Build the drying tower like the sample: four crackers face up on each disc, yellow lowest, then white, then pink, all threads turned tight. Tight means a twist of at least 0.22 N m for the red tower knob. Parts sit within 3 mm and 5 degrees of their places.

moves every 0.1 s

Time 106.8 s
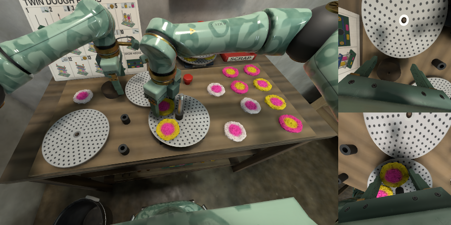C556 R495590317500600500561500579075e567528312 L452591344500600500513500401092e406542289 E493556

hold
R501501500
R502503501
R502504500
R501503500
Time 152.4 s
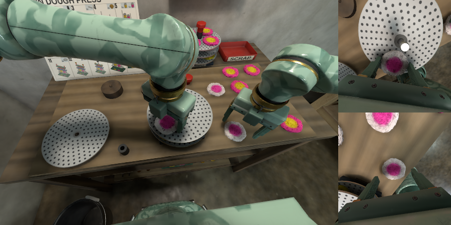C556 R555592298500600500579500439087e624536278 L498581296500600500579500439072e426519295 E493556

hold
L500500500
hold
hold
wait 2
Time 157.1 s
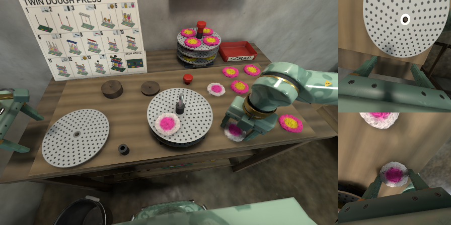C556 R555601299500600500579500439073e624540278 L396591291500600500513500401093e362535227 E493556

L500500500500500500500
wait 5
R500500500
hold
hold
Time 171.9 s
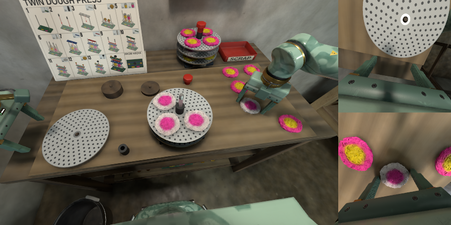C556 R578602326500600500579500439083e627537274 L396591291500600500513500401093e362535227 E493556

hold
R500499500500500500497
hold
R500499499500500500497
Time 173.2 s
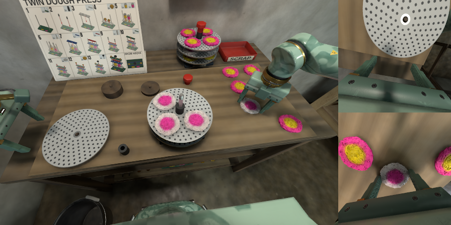C556 R578601326500600500579500439074e627537274 L396591291500600500513500401093e362535227 E493556

R487479498
R474476497
R461475496e486490522
R452474495
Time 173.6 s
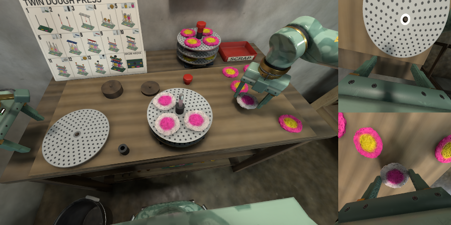C556 R568591325500600500579500439074e624534279 L396591291500600500513500401093e362535227 E493556

R446475495
R441475494
R438478493
R438482493
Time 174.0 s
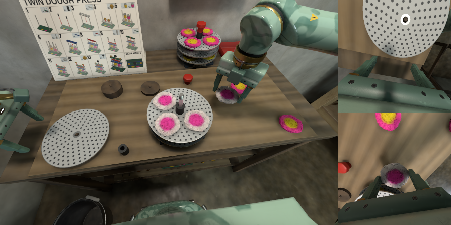C556 R544581323500600500579500439074e610530294 L396591291500600500513500401093e362535227 E493556

R441486493
R446491493
R455496494
R466502496
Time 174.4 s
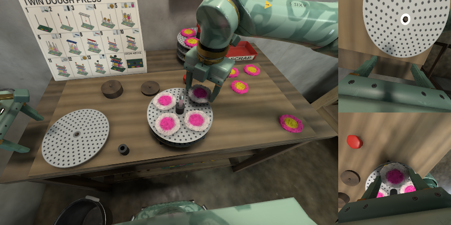C556 R522577320501600500579499439074e592528305 L396591291500600500513500401093e362535227 E493556

R481509498
R493513499
R500509500
hold
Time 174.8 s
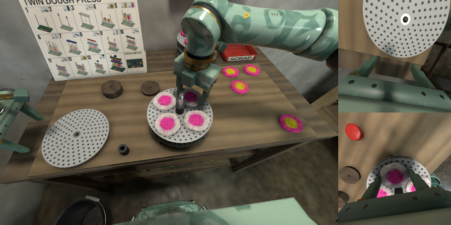C556 R517581320500600500579500439074e587531307 L396591291500600500513500401093e362535227 E493556

hold
hold
R501500499
hold
hold
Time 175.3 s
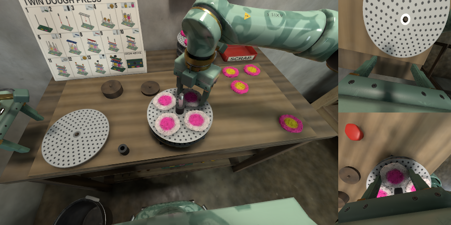C556 R517581320500600500579500439074e588531307 L396591291500600500513500401093e362535227 E493556

hold
R500502500
R500504500
R499504500
R500503500
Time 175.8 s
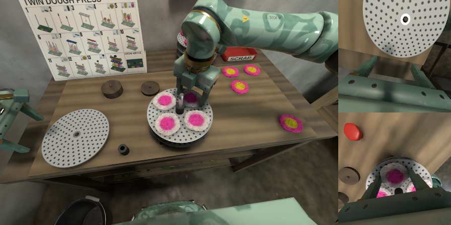C556 R517583320500600500579500439074e588532307 L396591291500600500513500401093e362535227 E493556

R500502500
R500501499500500500512
hold
hold
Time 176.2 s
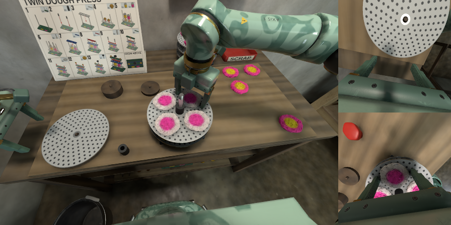C556 R517584320500600500579500439086e587532307 L396591291500600500513500401093e362535227 E493556

hold
R501498500
R501493500
R499487499
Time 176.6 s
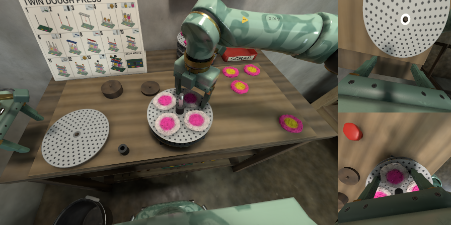C556 R517583320500600500579500439086e588532307 L396591291500600500513500401093e362535227 E493556

R493481496500503500500
R486479492499508501500
R475482485498512502500
R465486478498515502500
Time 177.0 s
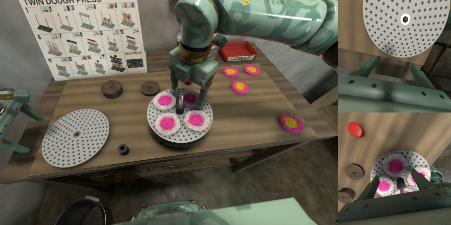C556 R511575317498600499573500431086e583529309 L396591291500600500513500401093e362535227 E493556

R454494475498518503500
R448501475497520504503
R442508477496520505500
R439514480497520505500
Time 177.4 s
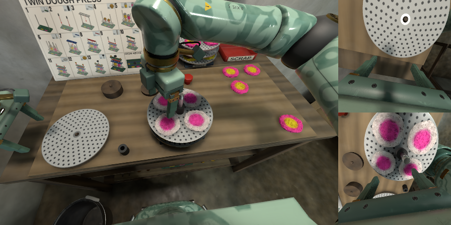C556 R493574308494600496554500416089e565533312 L396591291500600500513500401093e362535227 E493556

R437519482498520505500
R438521485498519506500
R442522488499517506500
R447522491499515505500
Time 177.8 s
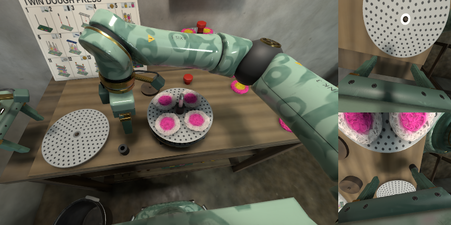C556 R465583301485599496526500404089e543543310 L396591291500600500513500401093e362535227 E493556

R455520493500512504503
R465516496500509503500
R480509498501505502500
hold
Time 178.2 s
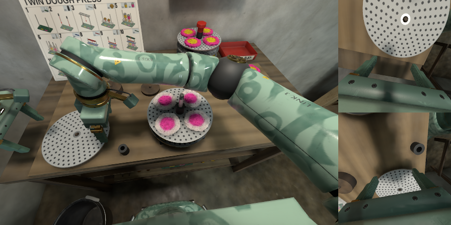C556 R450590299481598497513500401092e531548305 L396591291500600500513500401093e362535227 E493556

hold
hold
hold
hold
hold
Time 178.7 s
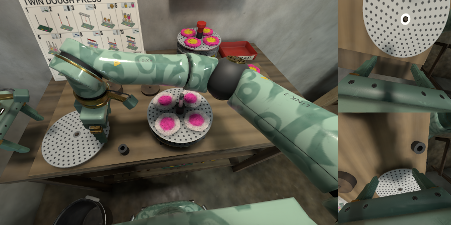C556 R450590299481598498513500401092e531548305 L396591291500600500513500401093e362535227 E493556

R511495501500497499500
R524489503500493498500
R536484506500489498500
R544481508501486497500
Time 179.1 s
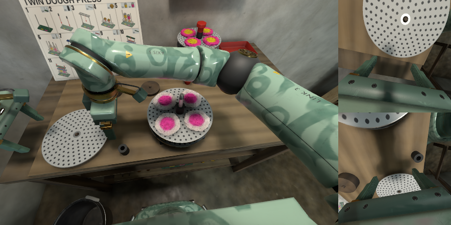C556 R458586300483598497522500402092e538545308 L396591291500600500513500401093e362535227 E493556

R551479510501484496500
R556478511501482495497
R559479513502481494500
R561481515503480494500
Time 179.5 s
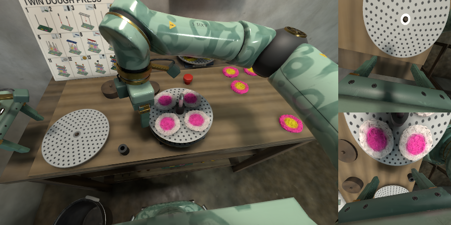C556 R480578305490599496545501411089e557536312 L396591291500600500513500401093e362535227 E493556

R560485517503480494500
R558490519502480495500
R553495520502481496500
R548499521503483496500
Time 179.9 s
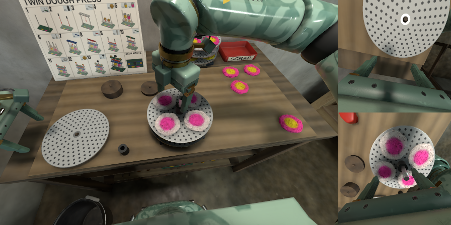C556 R501573312496600498566501424089e577528310 L396591291500600500513500401093e362535227 E493556

R539502519502486497500
R528504515501489498500
R516503508501493499500
hold
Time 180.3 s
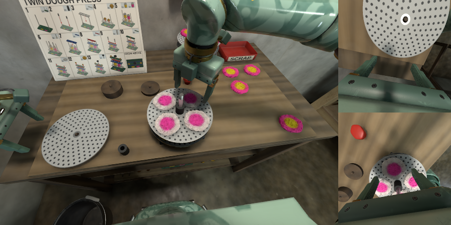C556 R516575319499600500579500439089e587526307 L396591291500600500513500401093e362535227 E493556

R501499500
hold
hold
hold
hold
